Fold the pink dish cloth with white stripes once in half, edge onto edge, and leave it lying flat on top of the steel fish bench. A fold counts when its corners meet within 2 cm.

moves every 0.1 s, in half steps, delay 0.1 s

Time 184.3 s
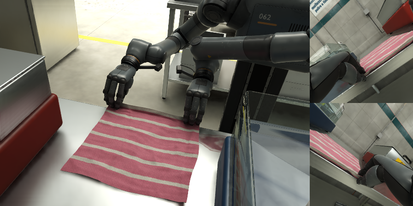C536 R477623418479583449468445423000t516539625i524552625m506550626r487547621e538612536 L533625403486584447522555581000t516461625i524448625m506450626r487452621e607557399

R497458497517500494500 L499458497517500495500t502482494
R499452497517500494500 L499456497519500494500e516458487
R501464498512500496500 L501466498514500497500e508460495
R500482500505500498500 L500482500
hold
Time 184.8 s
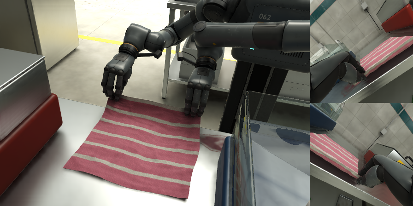C536 R477614417483590460466457416000t516539625i524552625m506550626r487547621e528607535 L533616403489590458524543587000t516460625i524448625m506450626r487452621e611549395

hold
hold
R500472496507500498500t502517494 L501472496507500498500t502483494m500507497e507468498
R496442492513500494500i499490496 L499442491514500497500t502484494e517448494
R496426488517500494500 L498426489519500494500e527458484
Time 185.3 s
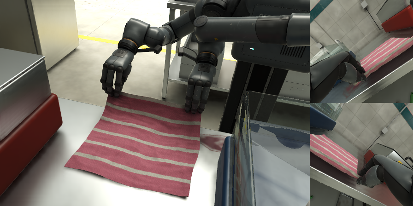C536 R477610417485592464465461415000t516539625i524552625m506550626r487547621e525606534 L533611402489592462524540589000t516460625i524448625m506450626r487452621e612546395

R495424483520500492500t502516495 L498424482519500494500t502484495
R494426470520500492500 L495428468521500495500t502484495i499510497
R491436454520500492500m500494497 L492438452522500493500
R485458437518500492500 L489460436519500494500
R483482425515502493500 L485482424518500496500t502484495
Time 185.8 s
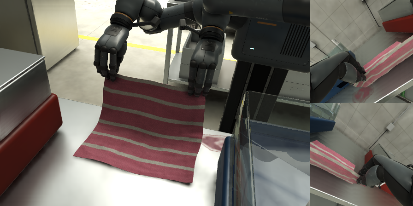C536 R476592409492598481464480409000t516540625i524553625m506550626r487547621e503591522 L532593395495598480525521594000t516460625i524448625m506450626r487452621e620538390

R483504425514502497500e450426439 L483506424514500497500
R481520429511500498500 L485522426511500498500
R484528441508500496500 L487528438509500499500
R485528448505500498500 L488530446507500498500
R486526457503500499500t502515495 L491526456505500498500
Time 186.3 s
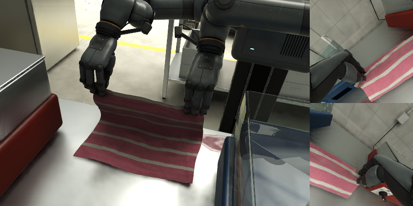C536 R472595391497600493462493408000t516540625i524553626m506550626r487547621e490573505 L527596376498600492526508596000t516460625i524448625m506450626r487452621e623542387

R490522464503500499500i499490496 L494522464504500500500
R495516479 L498514478
hold
R502504501 L502502501498500499500
hold
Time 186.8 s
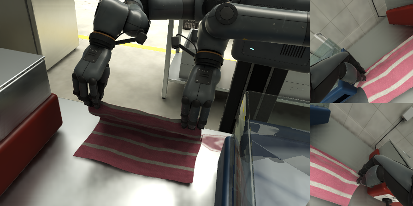C536 R470598384498600496462495408000t516540625i524553625m506550626r487547621e488571498 L526600370498600495526505596000t516460625i524448625m506450626r487452621e623545386

hold
hold
hold
hold
hold
hold
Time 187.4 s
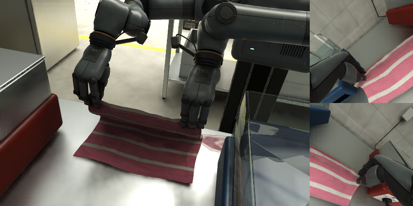C536 R470598385498600495462495408000t516540625i524553625m506550626r487547621e488571498 L526600370499600495526506596000t516460625i524448625m506450626r487452621e622545386

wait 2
R498520482503500499500 L498518482503500499500
R494538464505500498500 L494536464504500500500
R492546452505498498500 L492546452505500498500
R495550451505498498500 L492546452505500498500
R496548460 L493546461
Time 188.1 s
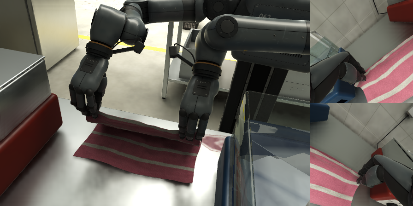C536 R469603378499600498462498407000t516540625i524553625m506550626r487547621e488573490 L525605364499600498527503596000t516460625i524448625m506450626r487452621e621549387

R497548467 L494546470502500501500
R497546473 L496544475500498500500
R497538480500500500500 L499538480
R498522489 L500524489
hold
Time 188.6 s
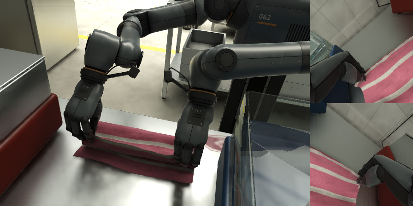C536 R467615370500600500462500407000t516540625i524553625m506550626r487547621e489580481 L523616355500600500526500597000t516460625i524448625m506450626r487452621e618555388

hold
hold
hold
R500510500 L499508497496500500500
R501516498 L497516497491500501500
